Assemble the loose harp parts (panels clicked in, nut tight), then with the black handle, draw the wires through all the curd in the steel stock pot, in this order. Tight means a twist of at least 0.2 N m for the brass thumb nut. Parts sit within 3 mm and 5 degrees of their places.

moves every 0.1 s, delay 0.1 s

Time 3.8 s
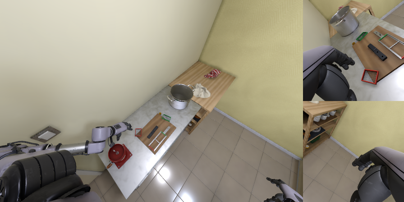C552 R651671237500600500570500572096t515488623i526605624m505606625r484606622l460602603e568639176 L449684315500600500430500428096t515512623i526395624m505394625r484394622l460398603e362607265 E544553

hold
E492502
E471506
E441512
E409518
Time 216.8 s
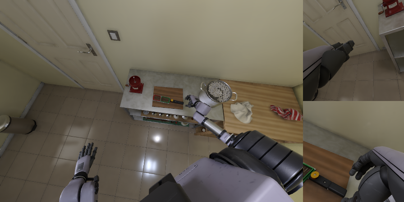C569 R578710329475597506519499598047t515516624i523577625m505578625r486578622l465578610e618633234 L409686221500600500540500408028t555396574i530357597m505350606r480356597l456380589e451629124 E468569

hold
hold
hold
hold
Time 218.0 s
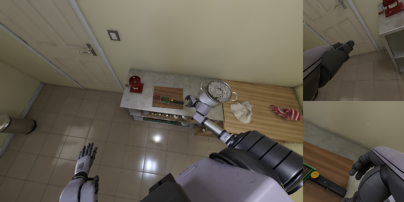C569 R578710329475597506519499598047t515516624i523577625m505578625r486578622l465578610e618633234 L409686221500600500540500408028t555396574i530357597m505350606r480356597l456380589e451629124 E468569

hold
hold
hold
hold
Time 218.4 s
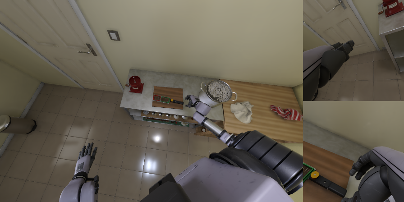C569 R578710329475597506519499598047t515516624i523577625m505578625r486578622l465578610e618633234 L409686221500600500540500408028t555396574i530357597m505350606r480356597l456380589e451629124 E468569

hold
hold
hold
hold
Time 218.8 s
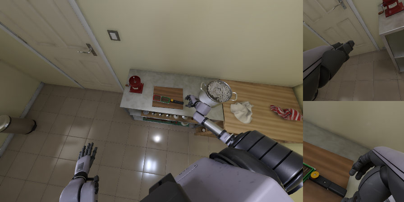C569 R578710329475597506519499598047t515516624i523577625m505578625r486578622l465578610e618633234 L409686221500600500540500408028t555396574i530357597m505350606r480356597l456380589e451629124 E468569

hold
hold
hold
hold
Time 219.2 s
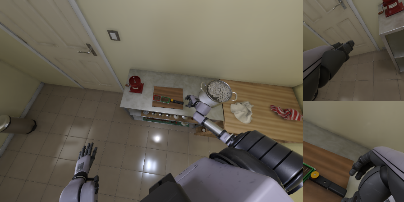C569 R578710329475597506519499598047t515516624i523577625m505578625r486578622l465578610e618633234 L409686221500600500540500408028t555396574i530357597m505350606r480356597l456380589e451629124 E468569

hold
hold
hold
hold
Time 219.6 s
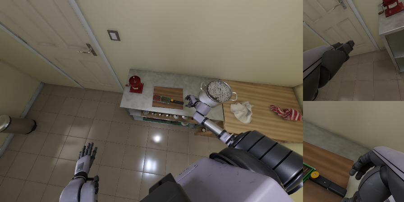C569 R578710329475597506519499598047t515516624i523577625m505578625r486578622l465578610e618633234 L409686221500600500540500408028t555396574i530357597m505350606r480356597l456380589e451629124 E468569

hold
hold
hold
hold
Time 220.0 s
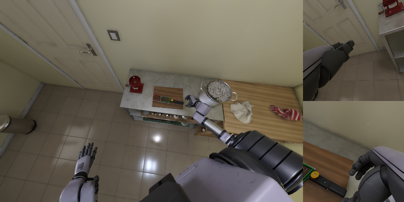C569 R578710329475597506519499598047t515516624i523577625m505578625r486578622l465578610e618633234 L409686221500600500540500408028t555396574i530357597m505350606r480356597l456380589e451629124 E468569

hold
hold
hold
hold
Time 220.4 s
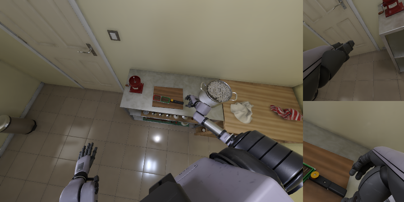C569 R578710329475597506519499598047t515516624i523577625m505578625r486578622l465578610e618633234 L409686221500600500540500408028t555396574i530357597m505350606r480356597l456380589e451629124 E468569

hold
hold
hold
hold
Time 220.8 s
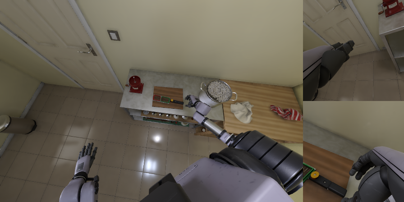C569 R578710329475597506519499598047t515516624i523577625m505578625r486578622l465578610e618633234 L409686221500600500540500408028t555396574i530357597m505350606r480356597l456380589e451629124 E468569

hold
hold
hold
hold
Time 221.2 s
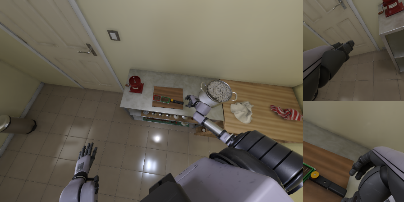C569 R578710329475597506519499598047t515516624i523577625m505578625r486578622l465578610e618633234 L409686221500600500540500408028t555396574i530357597m505350606r480356597l456380589e451629124 E468569

hold
hold
hold
hold
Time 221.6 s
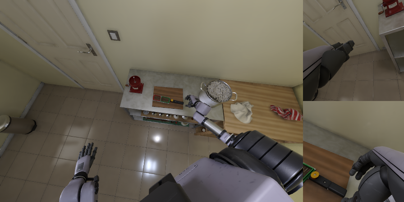C569 R578710329475597506519499598047t515516624i523577625m505578625r486578622l465578610e618633234 L409686221500600500540500408028t555396574i530357597m505350606r480356597l456380589e451629124 E468569

hold
hold
hold
hold
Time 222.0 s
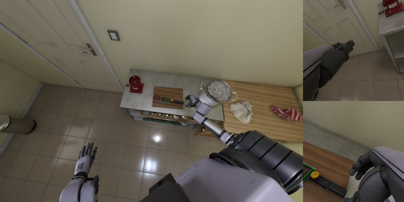C569 R578710329475597506519499598047t515516624i523577625m505578625r486578622l465578610e618633234 L409686221500600500540500408028t555396574i530357597m505350606r480356597l456380589e451629124 E468569

hold
hold
hold
hold
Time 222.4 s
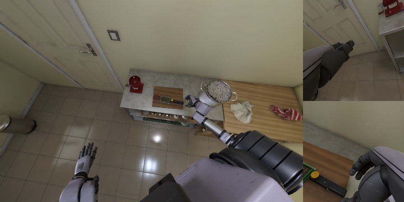C569 R578710329475597506519499598047t515516624i523577625m505578625r486578622l465578610e618633234 L409686221500600500540500408028t555396574i530357597m505350606r480356597l456380589e451629124 E468569

hold
hold
hold
hold
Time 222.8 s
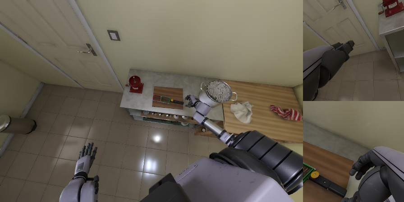C569 R578710329475597506519499598047t515516624i523577625m505578625r486578622l465578610e618633234 L409686221500600500540500408028t555396574i530357597m505350606r480356597l456380589e451629124 E468569

hold
hold
hold
hold
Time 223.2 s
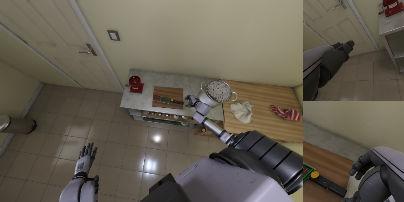C569 R578710329475597506519499598047t515516624i523577625m505578625r486578622l465578610e618633234 L409686221500600500540500408028t555396574i530357597m505350606r480356597l456380589e451629124 E468569

hold
hold
hold
hold
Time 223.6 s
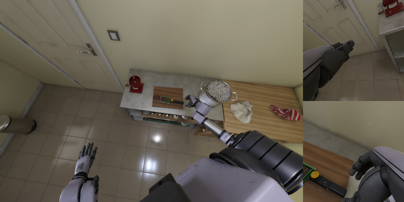C569 R578710329475597506519499598047t515516624i523577625m505578625r486578622l465578610e618633234 L409686221500600500540500408028t555396574i530357597m505350606r480356597l456380589e451629124 E468569

hold
hold
hold
hold
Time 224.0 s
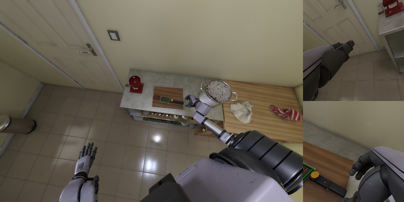C569 R578710329475597506519499598047t515516624i523577625m505578625r486578622l465578610e618633234 L409686221500600500540500408028t555396574i530357597m505350606r480356597l456380589e451629124 E468569

hold
hold
hold
hold
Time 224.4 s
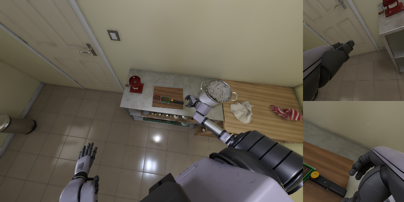C569 R578710329475597506519499598047t515516624i523577625m505578625r486578622l465578610e618633234 L409686221500600500540500408028t555396574i530357597m505350606r480356597l456380589e451629124 E468569

hold
hold
hold
hold
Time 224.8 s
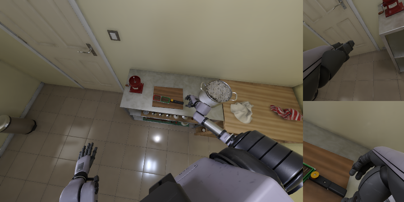C569 R578710329475597506519499598047t515516624i523577625m505578625r486578622l465578610e618633234 L409686221500600500540500408028t555396574i530357597m505350606r480356597l456380589e451629124 E468569

hold
hold
hold
hold
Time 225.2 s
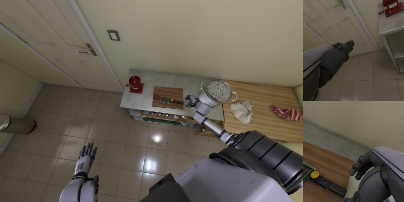C569 R578710329475597506519499598047t515516624i523577625m505578625r486578622l465578610e618633234 L409686221500600500540500408028t555396574i530357597m505350606r480356597l456380589e451629124 E468569

hold
hold
hold
hold
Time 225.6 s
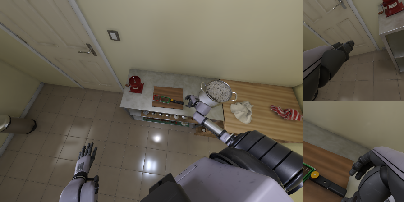C569 R578710329475597506519499598047t515516624i523577625m505578625r486578622l465578610e618633234 L409686221500600500540500408028t555396574i530357597m505350606r480356597l456380589e451629124 E468569

hold
hold
hold
hold
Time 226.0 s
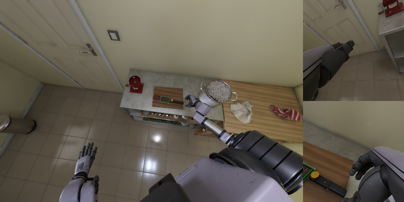C569 R578710329475597506519499598047t515516624i523577625m505578625r486578622l465578610e618633234 L409686221500600500540500408028t555396574i530357597m505350606r480356597l456380589e451629124 E468569

hold
hold
hold
hold
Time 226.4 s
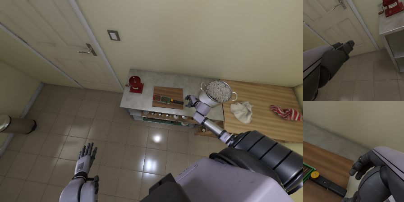C569 R578710329475597506519499598047t515516624i523577625m505578625r486578622l465578610e618633234 L409686221500600500540500408028t555396574i530357597m505350606r480356597l456380589e451629124 E468569

hold
hold
hold
hold
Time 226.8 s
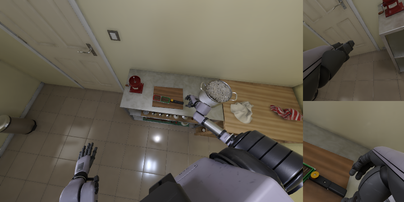C569 R578710329475597506519499598047t515516624i523577625m505578625r486578622l465578610e618633234 L409686221500600500540500408028t555396574i530357597m505350606r480356597l456380589e451629124 E468569

hold
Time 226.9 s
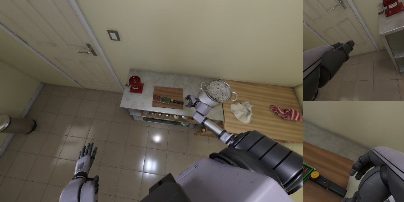C569 R578710329475597506519499598047t515516624i523577625m505578625r486578622l465578610e618633234 L409686221500600500540500408028t555396574i530357597m505350606r480356597l456380589e451629124 E468569

hold
hold
hold
hold
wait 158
done
